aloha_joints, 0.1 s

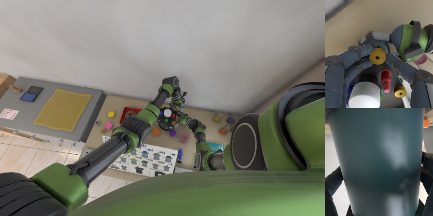R joints 25 -4 54 -73 58 -49, 446 -144 74, 33 93 -19, -94 34 1, 99, tips 0 -55 145, 12 61 146, -12 61 146. L joints -42 38 45 38 -96 71, 463 -209 163, 0 0 -100, -87 -50 0, 17, tips 0 17 144, 12 -18 146, -12 -16 146. Torso joints 759. Base. Head -14 63. Camera 90 -16 985, 44 -11 -89, -25 -97 0
[-0.726, 0.660, 0.782, 0.657, -1.672, 1.238, 0.14, 0.000, 0.017, 0.144, 0.012, -0.018, 0.146, -0.012, -0.016, 0.146, 0.437, -0.073, 0.949, -1.272, 1.008, -0.848, 0.79, 0.000, -0.055, 0.145, 0.012, 0.061, 0.146, -0.012, 0.061, 0.146, 0.759, 0.000, 0.000, 0.000, -0.250, 1.097]

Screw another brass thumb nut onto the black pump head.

[-0.734, 0.739, 0.640, 0.608, -1.736, 1.058, 0.02, 0.000, 0.012, 0.142, 0.012, -0.011, 0.144, -0.012, -0.012, 0.144, 0.438, -0.057, 0.906, -1.262, 1.011, -0.886, 0.67, 0.000, -0.014, 0.141, 0.012, 0.022, 0.145, -0.012, 0.021, 0.145, 0.758, 0.000, 0.000, 0.000, -0.249, 1.097]
